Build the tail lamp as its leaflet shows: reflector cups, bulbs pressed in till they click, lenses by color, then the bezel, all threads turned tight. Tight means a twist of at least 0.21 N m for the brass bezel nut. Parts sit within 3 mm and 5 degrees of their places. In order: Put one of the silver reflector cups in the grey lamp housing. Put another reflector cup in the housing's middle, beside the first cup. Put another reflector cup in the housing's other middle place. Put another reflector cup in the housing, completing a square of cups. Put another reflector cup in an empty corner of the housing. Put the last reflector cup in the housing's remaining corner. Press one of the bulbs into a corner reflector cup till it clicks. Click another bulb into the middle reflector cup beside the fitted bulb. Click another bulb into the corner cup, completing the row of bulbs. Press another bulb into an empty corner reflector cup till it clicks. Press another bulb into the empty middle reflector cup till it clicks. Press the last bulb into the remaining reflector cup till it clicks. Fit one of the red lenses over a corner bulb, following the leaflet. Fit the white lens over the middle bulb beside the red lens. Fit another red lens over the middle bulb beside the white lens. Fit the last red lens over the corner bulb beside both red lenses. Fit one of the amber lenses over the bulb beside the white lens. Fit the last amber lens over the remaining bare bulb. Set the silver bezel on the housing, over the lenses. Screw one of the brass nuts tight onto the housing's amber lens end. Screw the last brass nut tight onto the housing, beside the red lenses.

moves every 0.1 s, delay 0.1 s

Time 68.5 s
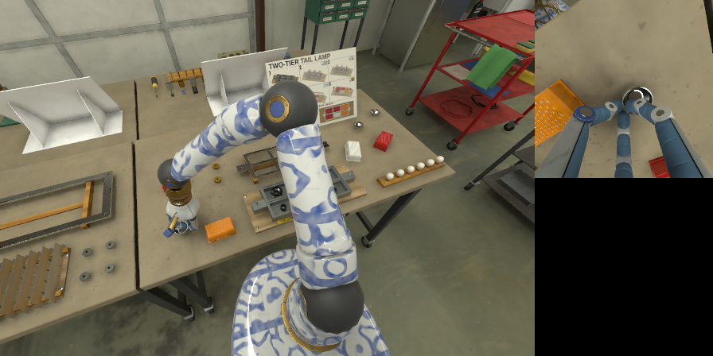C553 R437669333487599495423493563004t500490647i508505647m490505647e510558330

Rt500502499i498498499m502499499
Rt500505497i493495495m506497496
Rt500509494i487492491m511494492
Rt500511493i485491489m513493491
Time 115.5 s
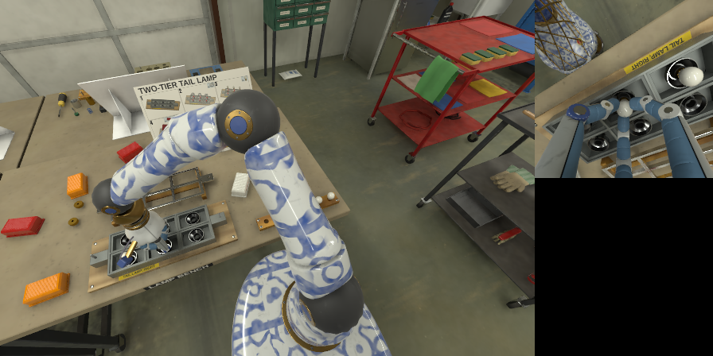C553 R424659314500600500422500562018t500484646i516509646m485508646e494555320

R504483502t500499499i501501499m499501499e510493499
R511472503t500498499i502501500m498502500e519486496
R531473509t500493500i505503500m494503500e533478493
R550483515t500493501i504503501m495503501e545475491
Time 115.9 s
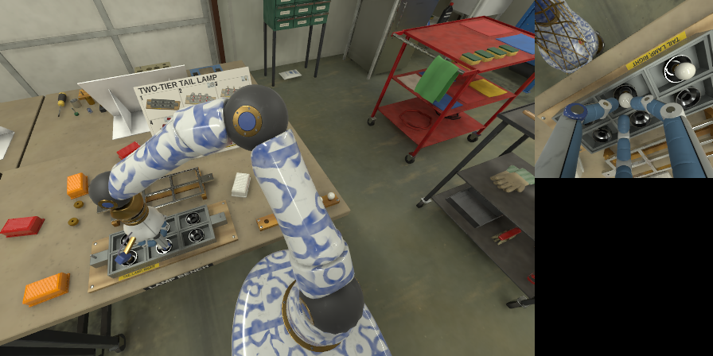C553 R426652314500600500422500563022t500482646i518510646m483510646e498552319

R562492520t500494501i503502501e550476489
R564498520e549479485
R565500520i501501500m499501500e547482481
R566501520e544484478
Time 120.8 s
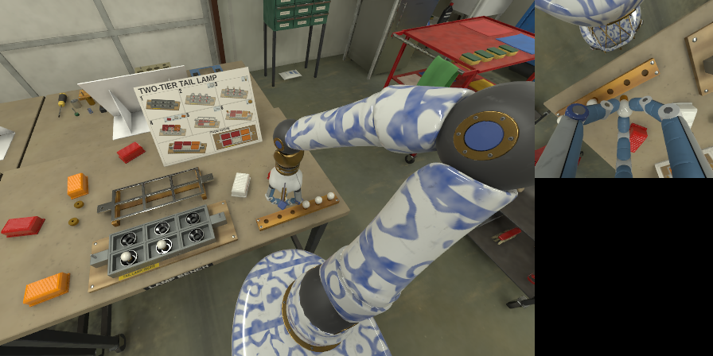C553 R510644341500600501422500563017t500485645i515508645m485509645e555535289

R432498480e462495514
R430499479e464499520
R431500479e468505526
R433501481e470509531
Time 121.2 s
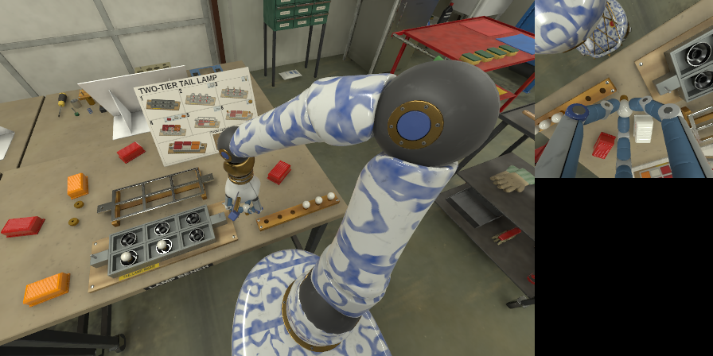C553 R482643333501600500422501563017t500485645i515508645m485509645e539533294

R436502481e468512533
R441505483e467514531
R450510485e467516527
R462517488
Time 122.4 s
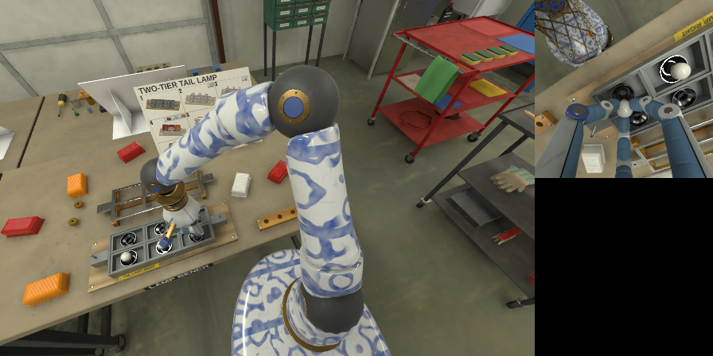C553 R446654323500600500422500563017t500485645i515508645m485509645e513545317

R501500499
R502501498
R501503498
R500504500
R500504500
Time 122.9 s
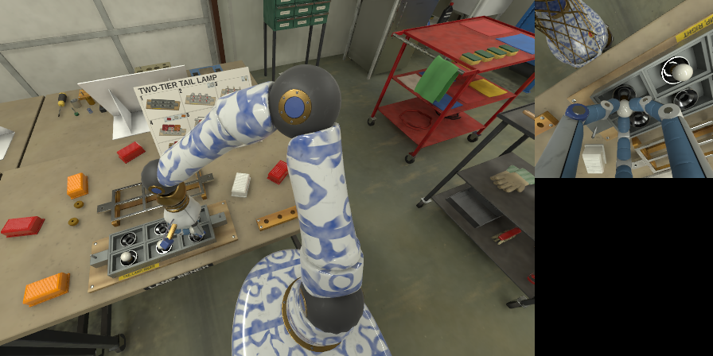C553 R447654322500600500422500563017t500485645i515508645m485509645e513545316

R500504500i480492489
R500505500
R500506500
R500506500
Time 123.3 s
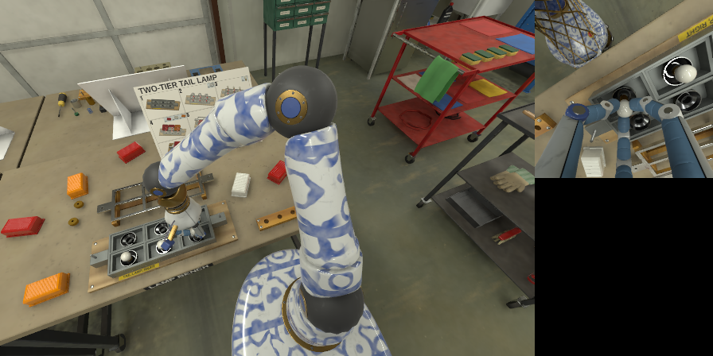C553 R447656322500600500422500563017t500485645i515509645m485509646e512545317

R500506500
R500505500
R500504500
R501505501
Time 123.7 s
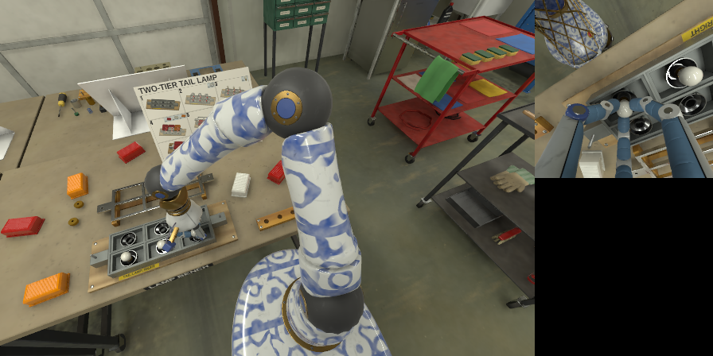C553 R447659322500600500422500563017t500485645i514509645m485509646e511546318

R500506501
R500506501
R500507501
hold
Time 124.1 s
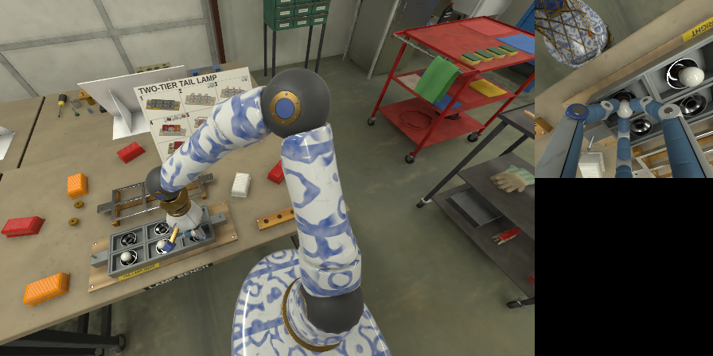C553 R446659322500600500422500563017t500485645i514509645m485509645e510547318

Ri481489489m519489489
R500500501
hold
hold
hold
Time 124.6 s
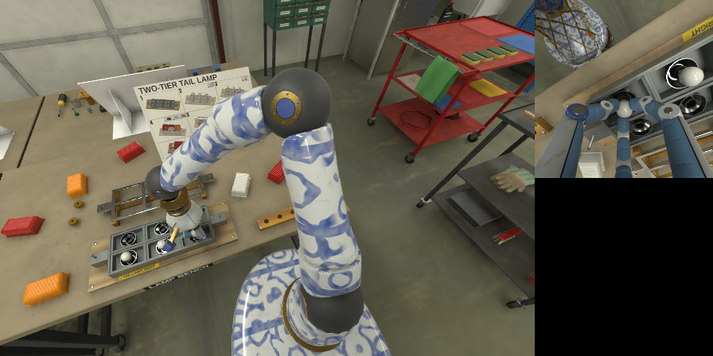C553 R447659322500600500422500563017t500485645i515508645m485508645e511546318

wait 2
R501500501t500509496i488494494m512494494
R501499501t500501499i498499499m502499499
R501498501t500499500i501500500m499500500
R501495501t500499500i501501500m499501500
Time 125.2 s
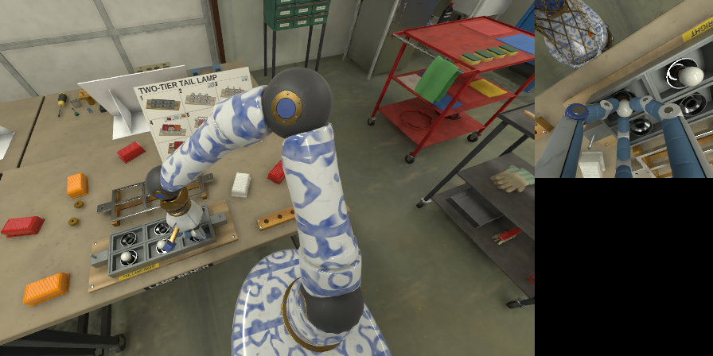C553 R447659322500600500422500563019t500483646i516509646m484508646e511546318

R504482502t500499500i501501500m498501500
R511471504t500498500m497502500
R532474509t500493500i504503500m495503500
R552484515t500493500
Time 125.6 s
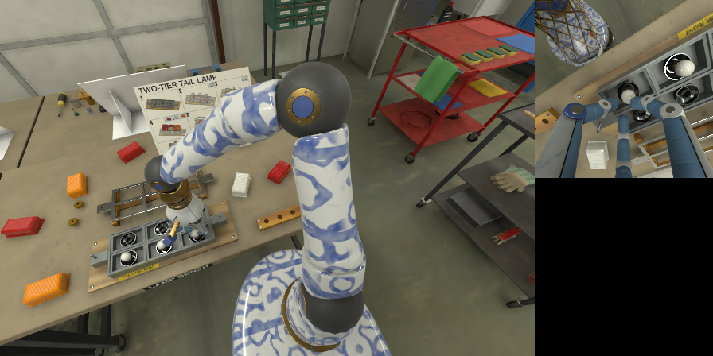C553 R450650323500600500422499563023t500481646i517509646m482510646e515543314

R564493519i504503501m497502501e542483473
R566498520t500497501m498502501e538487474
R566500520e532490473
R566500519e527492472
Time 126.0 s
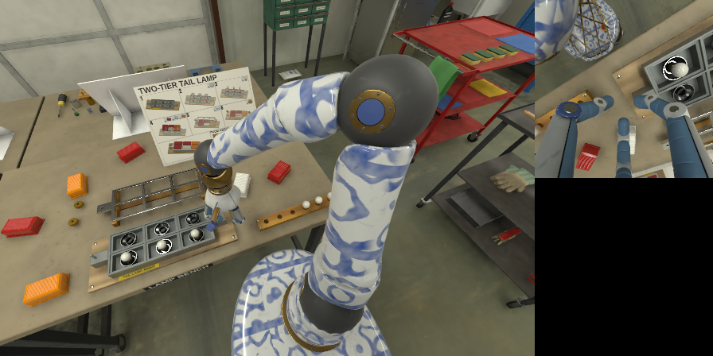C553 R476648331499600500422499563034t500475646i522513647m478512646e532535302

R567500519e524494475
R567500519e524497479
R564500519e524500484
R562501518e525503489
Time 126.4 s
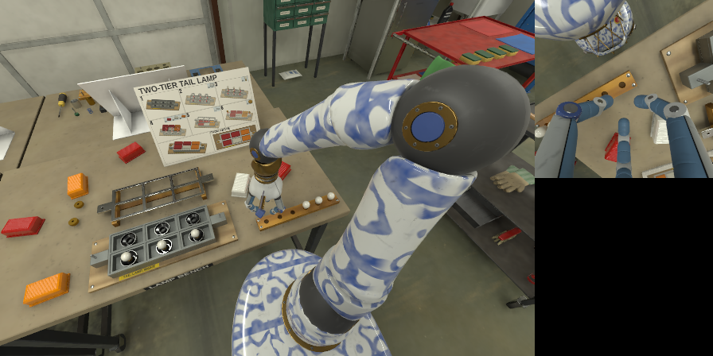C553 R503648339499600500422499563035t500474647i522513647m478513646e543533292

R558502517e524504493
R551504515e522506497
R541507512e519507502
R532511509i501500500e516507506
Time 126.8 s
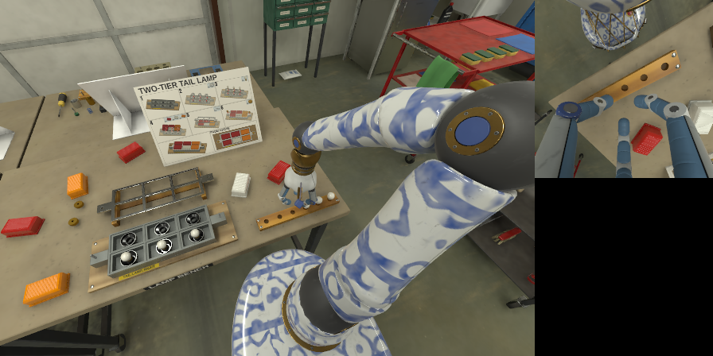C553 R526649345499600500422499563035t500474647i522513647m478513646e554535289

R522514506e512507509
R512515504e508506510
R505510502
hold
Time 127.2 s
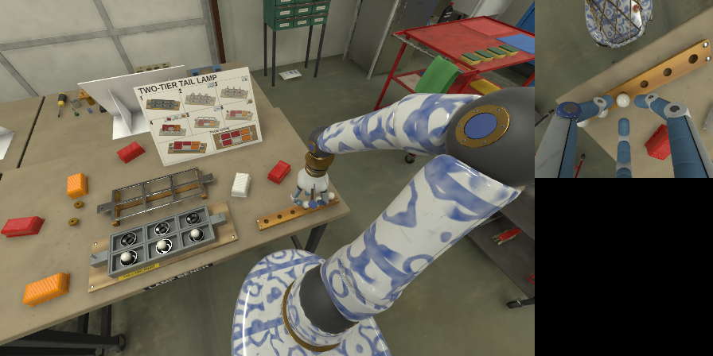C553 R534655347499600500422500563036t500474647i523513647m478513646e560538292

hold
hold
R501508502
R501516503
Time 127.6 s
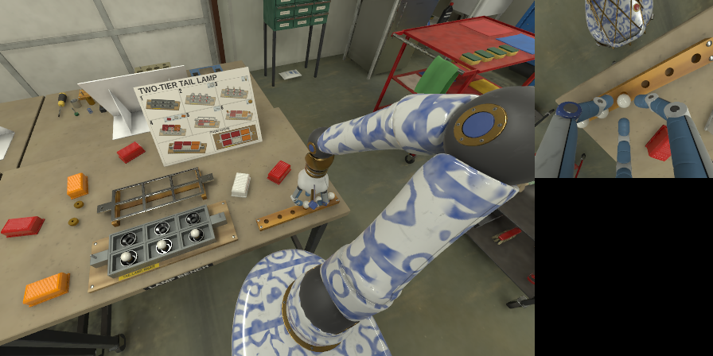C553 R534655348500600500422500563036t500474647i523513647m478513646e560538293

R500518502
R500513500
R500507499
hold
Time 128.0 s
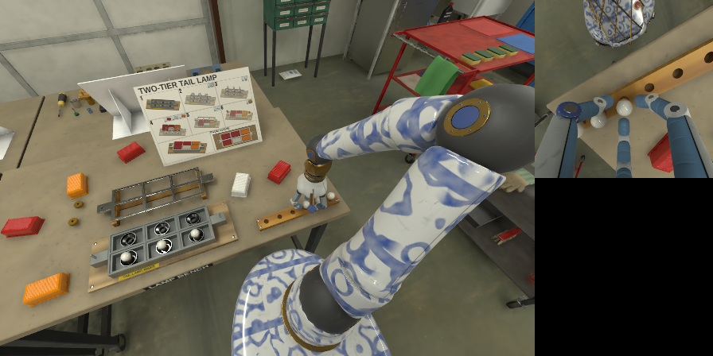C553 R534662348500600500422500563036t500474647i523513647m478513646e562541298

R500500500
Rt500503500i497499500m502499500
Rt500509500i492496500m507496500
Rt500505500i496498500m504498500
Rt500506498i492496497m508496497
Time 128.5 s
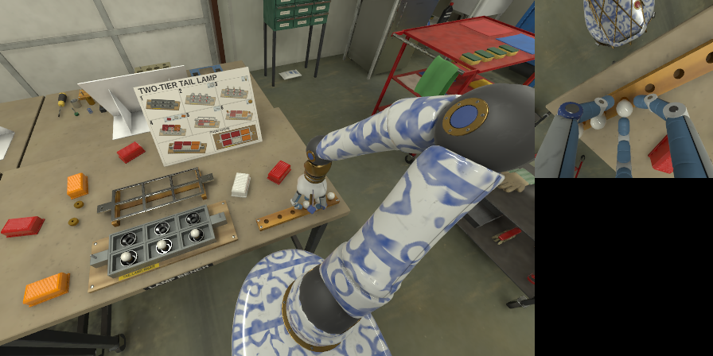C553 R534662348500600500422500563030t500477647i520512647m480512647e562541299

Rt500502500i498499500m502499500
Rt500504500i496498500m503498500
Rt500503499i496498499m504498499
Rt500509495i487492493m512493493
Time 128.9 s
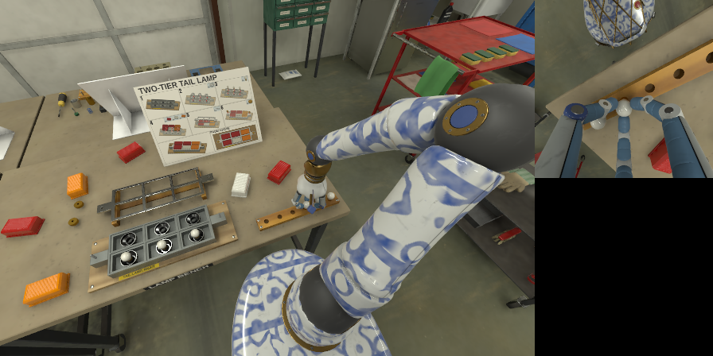C553 R534662348500600500422500563021t500482647i516509647m484510646e562541299

Rt500515492i480488487m520488487
hold
hold
Rm519490489
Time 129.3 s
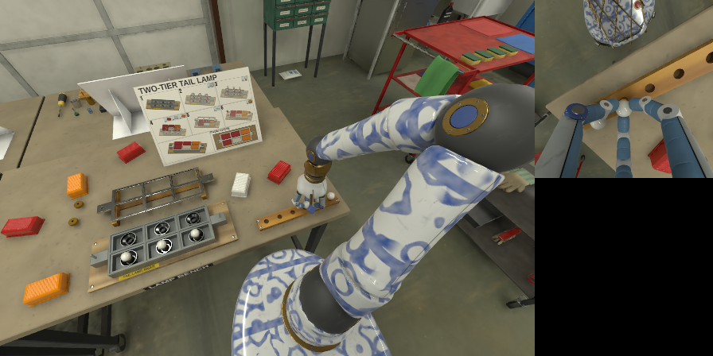C553 R534662348500600500422500563017t500484646i514508646m485508645e562541299

hold
hold
R500487500
R498473500500501500500
R490460498e485485472
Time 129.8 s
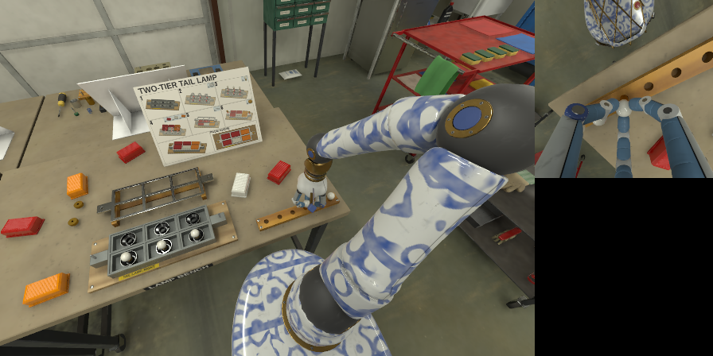C553 R534659348500600500422500563017t500484646i515508646m485508645e561540297

R477456495e478484471
R457466491e472486481
R439482487e469491496
R431493486e470495507
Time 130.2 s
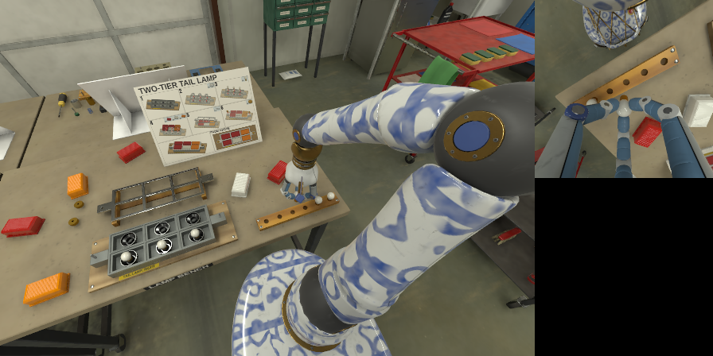C553 R521644346500600501423500564017t500484646i515508646m485508645e552534287

R429497485e472498514
R429499484e477501522
R428500485e480505529
R428500485e478509534
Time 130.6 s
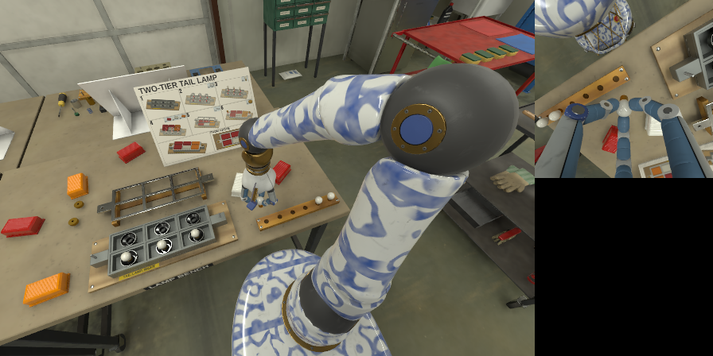C553 R492643340501600500423501563017t500484646i515508646m485508645e540532291

R429500485e475512536
R428500484e469515537
R428500485e463517534
R427500485i481490488m519491489e457520531
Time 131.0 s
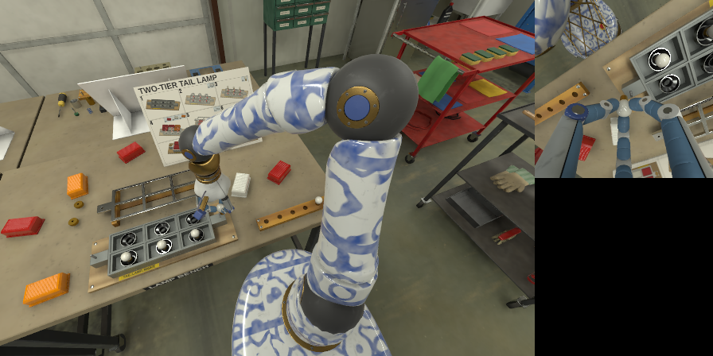C553 R463643334501600500423501563017t500484646i515508646m485508645e529537306

R428500484e453522525
R428500484e450524519
R428500484e447527514
R430501485
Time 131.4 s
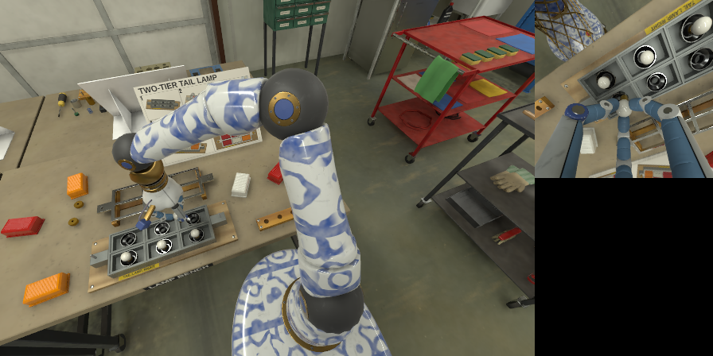C553 R433642328501600500423501563017t500484646i514508646m485508645e509546317

R433502486
R439505487
R448510488
R461516491
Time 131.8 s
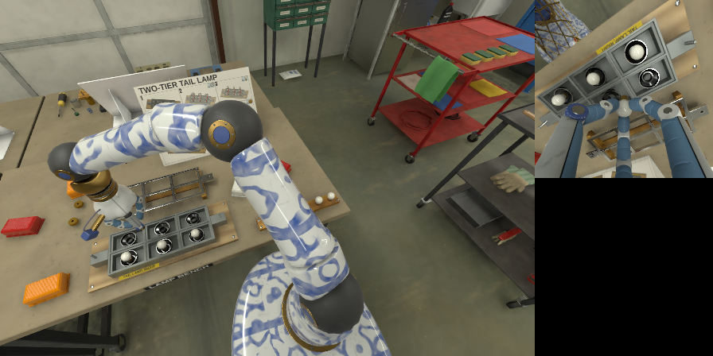C553 R407644322501600500423501563017t500484646i514508646m485508645e487559319

R472521494
R482521497
R489517498
R495510499
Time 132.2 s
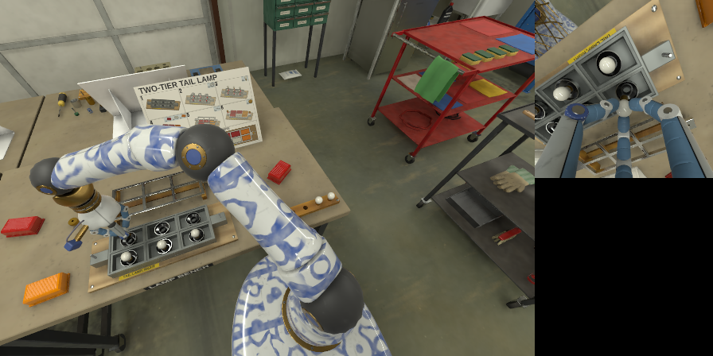C553 R396652320501600500423501563017t500484646i514508646m485508645e475569317

R498503500500500501500
hold
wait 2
R500501499
R500502499
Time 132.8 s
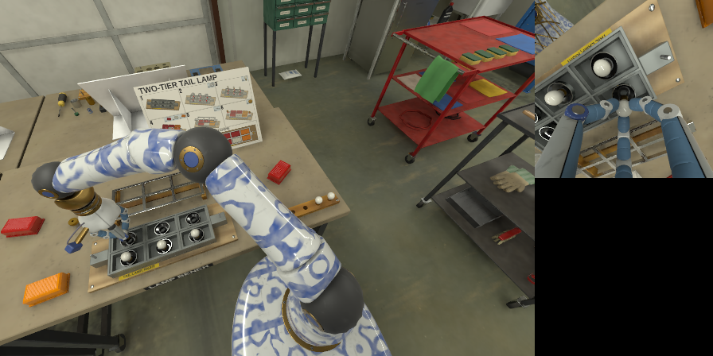C553 R395654320500600500423500563017t500484646i514508645m485508645e474570317

R500504499
R501504500
R501504500i480491488m520492489e500504504
R500504500
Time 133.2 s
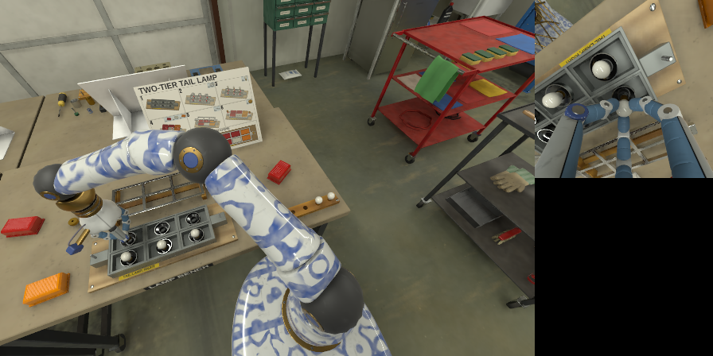C553 R395655319500600500423500563017t500484646i514508645m485508645e474570317

R500505500
R500506500
R500506500
R500506500
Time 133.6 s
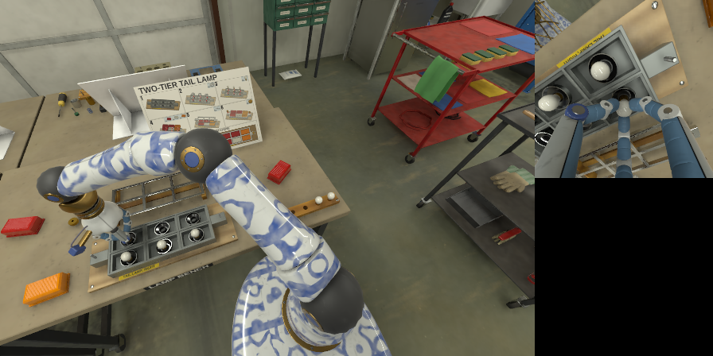C553 R395657319500600500423500563017t500484645i514509646m485509645e473572318

R500505501
R500505501
R500506501
R500507501
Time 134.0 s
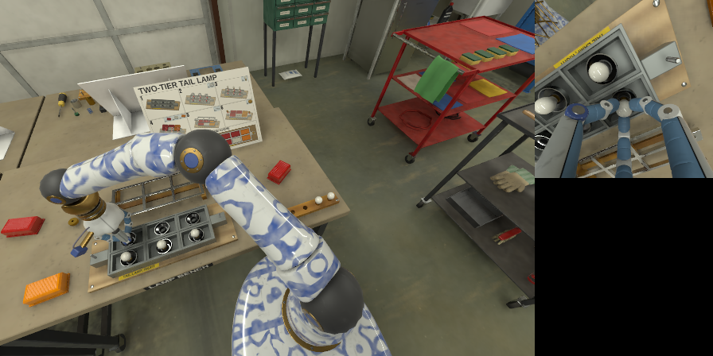C553 R395659319500600500423500563017t500484645i514509645m485509645e473573318

R500508501
hold
R500508501
Rt500513493i482489489m518489489
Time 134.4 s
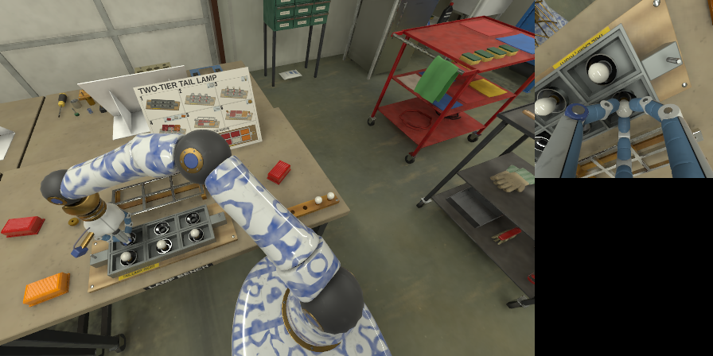C553 R395659319500600500423500563017t500484645i514509645m485509645e472573318

hold
hold
R500503501t500510495i486492492m514492492
R500500501t500504499i495497498m505497498
R500498501t500499500i500501500m500501500
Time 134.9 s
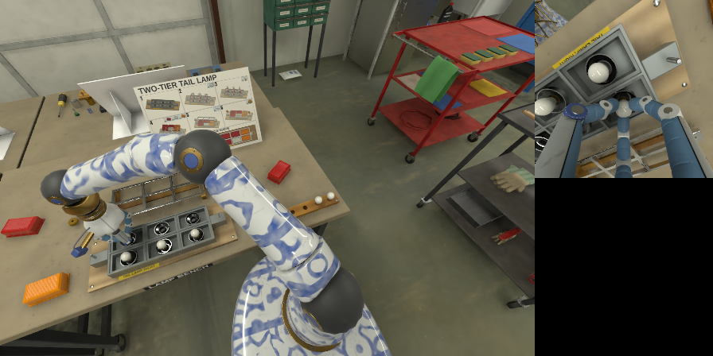C553 R395659319500600500423500563017t500484645i515508645m485508645e473573318

R501495501i501501500m499501500
R505482502t500499500i501501500m499501500
R514470503t500498500i501501500m498501500
R534473507t500495500i504503500m496503500
